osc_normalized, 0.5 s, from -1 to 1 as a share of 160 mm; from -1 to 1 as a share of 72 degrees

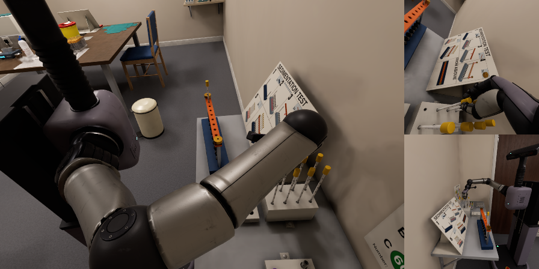R 542 -161 1028, 0 0 -100, 67 74 0, 5, tips 13 29 104, 20 46 105, 6 47 105, -8 34 52. Base. Camera 310 -466 1437, 4 74 -67, 99 -14 -9

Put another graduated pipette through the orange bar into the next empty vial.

[-0.003, 0.000, 0.395, 0.000, 0.000, 0.000, 1.00, 0.000, 0.000, 0.000, 0.000, 0.000, 0.000, 0.000, 0.000, 0.000, 0.000, 0.000, -0.022, 0.000, 0.000, 0.000]
